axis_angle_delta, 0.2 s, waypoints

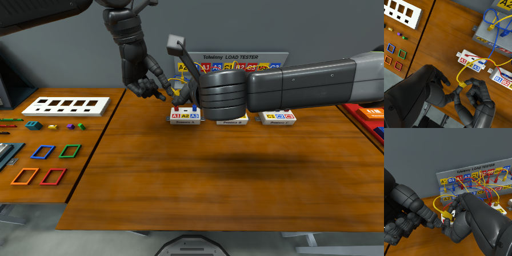R 542 43 163, 30 64 -71, 91 -42 1, 5, tips 17 33 106, 18 60 108, 7 45 63, -10 43 56, -22 42 51. L 516 73 195, -30 -64 -70, -30 -63 71, 10, tips 15 -29 125, 15 -65 125, 6 -44 74, -10 -40 66, -21 -39 59. Base. Head 0 36. Camera 199 0 427, 65 0 -76, 0 -100 0

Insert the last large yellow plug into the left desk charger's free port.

right position: 0.0 0.0 0.0; gripper: 0.0; thumb: 0.0 0.7 -0.3; index: 0.2 -1.0 -0.5; middle: 0.0 0.0 0.0; ring: 0.0 -0.1 0.0; little: 0.0 0.0 0.0
left position: 1.0 -1.0 -0.6; rotation: -0.02 0.03 1.00 1.5; gripper: 0.8; thumb: 0.0 0.0 0.0; index: 0.0 0.2 0.0; middle: 0.0 0.0 0.1; ring: 0.0 0.0 0.0; little: 0.0 0.0 -0.1
base: 0.0 0.0 0.0
head: -0.2 0.0
